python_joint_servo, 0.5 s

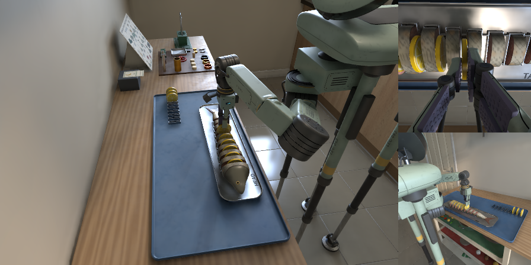R joints -68 104 63 137 61 97 -75, 512 -27 96, 0 -1 -100, 0 -100 1, 7. Torso joints 562. Base. Camera 708 758 700, -9 -77 -63, -99 14 -2
arm.servo_j([-1.183, 1.807, 1.107, 2.395, 1.068, 1.689, -1.302])
arm.gripper.move(0.007)
torso.move(0.562)
base.move(0.000, 0.000, 0.000)

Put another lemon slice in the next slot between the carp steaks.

arm.servo_j([-1.184, 1.798, 1.130, 2.409, 1.091, 1.677, -1.305])
arm.gripper.move(0.008)
